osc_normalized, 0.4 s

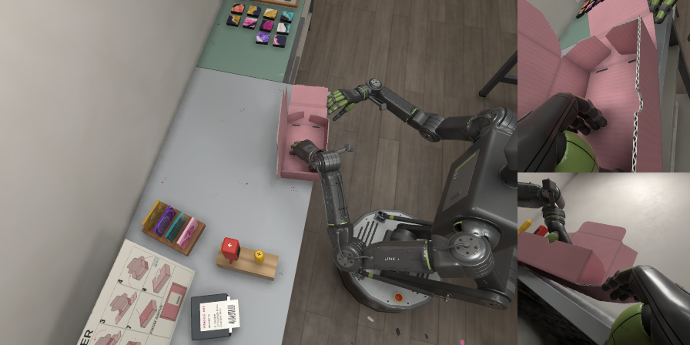R 545 -222 857, 44 76 -48, 27 40 88, 86, tips 15 -6 124, 21 97 126, 1 92 127, -12 98 122, -28 100 104. L 559 22 878, 6 -3 -100, -81 59 -6, 59, tips 15 -9 125, 19 -82 125, 5 -85 126, -13 -85 122, -28 -87 109. Base. Camera 433 629 2025, 20 -38 -90, -89 -45 -1

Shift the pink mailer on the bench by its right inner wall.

[-0.001, -0.033, -0.052, 0.000, 0.000, 0.000, -1.00, 0.000, 0.000, 0.000, 0.001, 0.007, 0.000, 0.016, 0.038, -0.013, 0.000, 0.008, -0.001, 0.000, 0.000, 0.000, 0.000, 0.000, 0.000, 0.000, 0.000, 0.000, -0.31, 0.000, 0.000, 0.000, 0.012, -0.013, -0.001, -0.001, 0.001, -0.006, 0.000, 0.000, 0.000, 0.000, 0.000, 0.000, 0.000, 0.000, 0.000]
